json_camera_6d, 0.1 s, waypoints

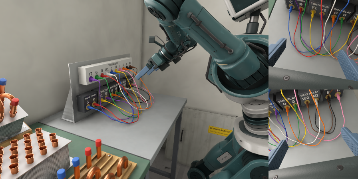R 144 -126 959, -64 58 50, 44 -25 86, 108. L 44 -69 772, -64 57 51, 45 -25 85, 104. Base. Camera 1253, 2 -95 -30
{"right": {"position": [0.144, -0.126, 0.959], "rotation": [-0.628, -0.773, 0.094, 0.438, -0.251, 0.863], "gripper": 0.108}, "left": {"position": [0.044, -0.069, 0.772], "rotation": [-0.619, -0.779, 0.101, 0.455, -0.250, 0.855], "gripper": 0.104}, "base": [0.000, 0.000, 0.000]}

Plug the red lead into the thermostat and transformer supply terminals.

{"right": {"position": [0.150, -0.128, 0.965], "rotation": [-0.632, -0.770, 0.093, 0.442, -0.259, 0.859], "gripper": 0.110}, "left": {"position": [0.049, -0.070, 0.773], "rotation": [-0.621, -0.777, 0.104, 0.454, -0.249, 0.855], "gripper": 0.110}, "base": [0.001, 0.000, -0.001]}
